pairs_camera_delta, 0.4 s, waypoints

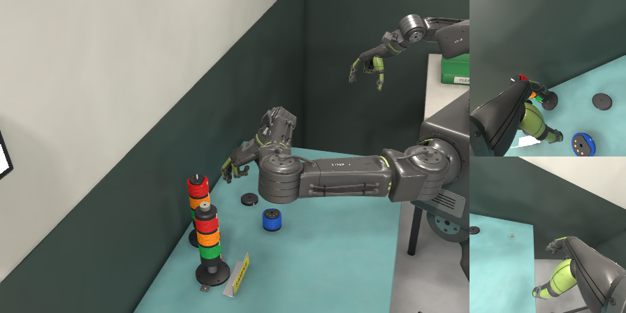R 427 -240 1622, -10 91 41, -69 -36 63, 83, tips 15 -2 124, 24 95 126, 7 96 125, -10 40 66, -22 39 60. L 33 62 1450, 6 84 54, 99 1 -12, 84, tips 15 3 124, 24 -96 125, 6 -96 125, -10 -40 66, -22 -39 59. Base. Camera 1798, -6 -85 -53

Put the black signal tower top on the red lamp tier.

R: position x=+0 y=+0 z=+0 grip=+1 index index_x=+0 index_y=+0 index_z=+0 middle middle_x=+0 middle_y=+1 middle_z=+0 ring ring_x=+0 ring_y=+0 ring_z=+0 little little_x=+0 little_y=+0 little_z=+0 | L: position x=+14 y=+29 z=+160 rotation rx=+0.5 ry=+13.3 rz=+8.7 grip=+1 thumb thumb_x=+0 thumb_y=+1 thumb_z=+0 index index_x=+0 index_y=+0 index_z=+0 middle middle_x=+0 middle_y=-1 middle_z=+0 ring ring_x=+0 ring_y=+0 ring_z=+0 little little_x=+0 little_y=+0 little_z=+0 | base forward=+0 left=+0 turn_left=+0.0
